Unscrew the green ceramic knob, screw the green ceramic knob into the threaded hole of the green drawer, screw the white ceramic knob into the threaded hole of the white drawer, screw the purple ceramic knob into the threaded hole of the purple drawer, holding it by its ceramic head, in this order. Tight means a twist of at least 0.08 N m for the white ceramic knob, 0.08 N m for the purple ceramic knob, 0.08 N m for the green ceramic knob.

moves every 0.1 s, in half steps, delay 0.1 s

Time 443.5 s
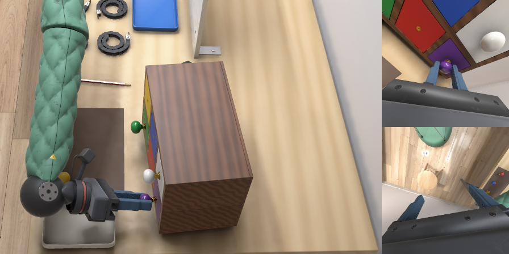C553 R356710441500600500579500562110e258663363 L509790418594531516528462412029e451725527

L500492500613538518500e496452460
L500492500613538518500e493456456
L498492498611538518500e490456457
L496494497611538518500
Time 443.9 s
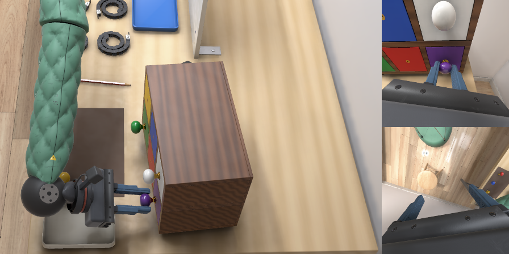C553 R356710441500600500579500562110e258663363 L510790418594531517502543410028e451713521

L496494497611538518500
L498494500610538520500
L498494498614538521500e483460452
L496494499615538519500
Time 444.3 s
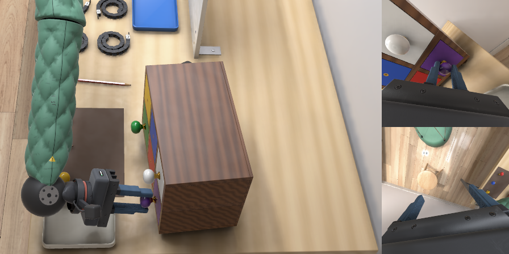C553 R356710441500600500579500562110e258663363 L510790418594531516474593474028e449702515

L496494497611538518500
L496494497595532517508
L496494499518506504500e489502473
L498494500437480489500
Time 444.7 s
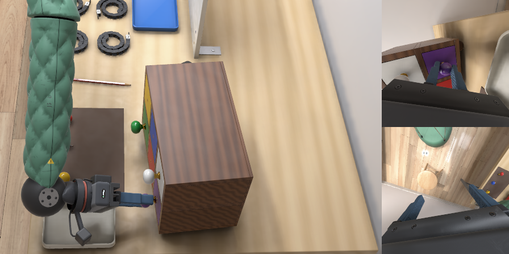C553 R356710441500600500579500562110e259663363 L510790417594531516466589530036e447695510

L498498502396466481500
L498500502390464480500
L498496502390464480500
L498496502390464480500
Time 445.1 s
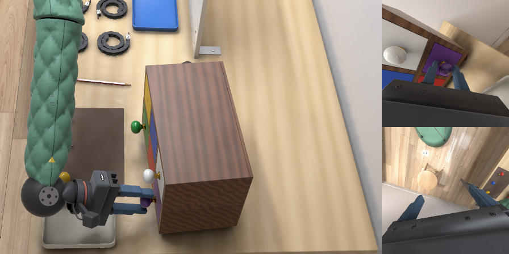C553 R356710441500600500579500562110e258663363 L510790418594531516480585451036e450705517

L496496501388464480500e500562510
L496496499386464479500
L496496499386462479500
L498498502385462481500e494564509
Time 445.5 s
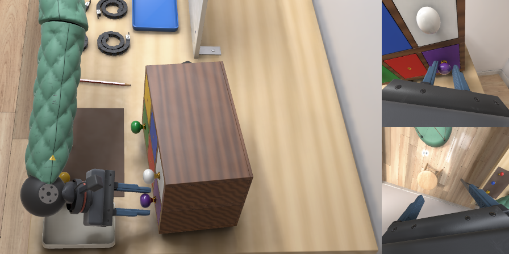C553 R356710441500600500579500562110e258663363 L510790417594531516510521403036e451716523

L498498502387464482500
L498496502390464480500
L496496501388462480500e489560504
L496496499388462480500
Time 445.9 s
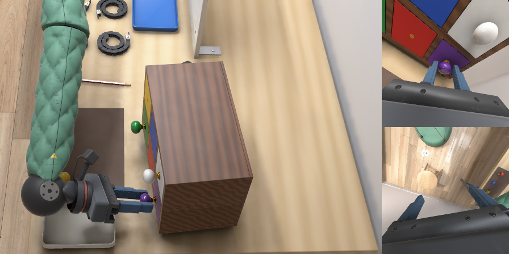C553 R356710441500600500579500562110e258663363 L510790418594532516532441426036e450727528

L496496499390464480500
L496498501388464480500e484562501
L498496502388462480500
L498494500394464481500
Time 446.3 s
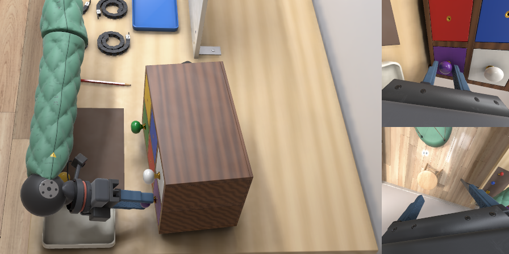C553 R356710441500600500579500562110e258663363 L510790418594531516533406492036e449736531

L496498499413472485500e481548492
L496496499443482489490
L498494500491498496500
L498496502532510504500
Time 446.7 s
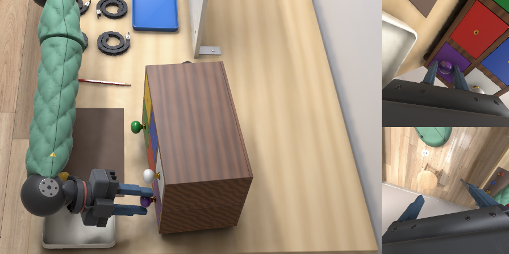C553 R356710441500600500579500562110e258663363 L510790417594531516521413544029e447745533

L498496502571524512500
L498496502598532518500e507456473
L498496502611536518497
L498494502613538518500
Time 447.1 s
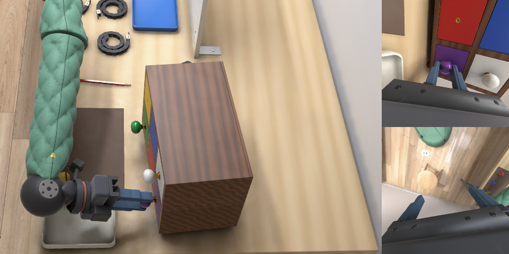C553 R356710441500600500579500562110e258663363 L510790418594531516534409478028e449736530

L498494500613538518500e503452466
L498494500613536518500
L498492500613538517500
L500492500611538518500e497454463
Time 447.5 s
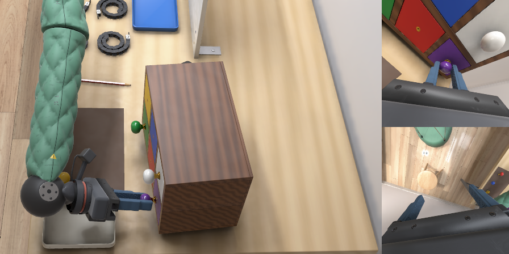C553 R356710441500600500579500562110e258663363 L510790418593531516528462412029e451725527

L500492500613538518500e495452462
L498492498613540518500e494454460
L498492498613540518500e492458460
L498494498611538518500e489458455
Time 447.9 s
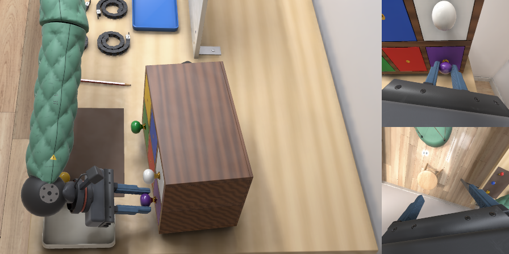C553 R356710441500600500579500562110e258663363 L510790418594531516502543410029e451713522

L498494498613538518500
L496494497613538518500
L496494497612538520500
L496494497610538520500e482460449
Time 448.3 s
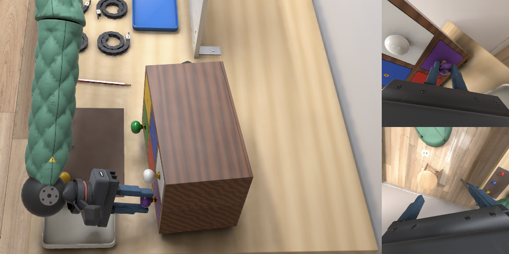C553 R356710441500600500579500562110e258663363 L510790418594531516474593474028e449702515

L496494497610538520500
L496494497603534516500
L496494499566522509500
L496494499526510503500
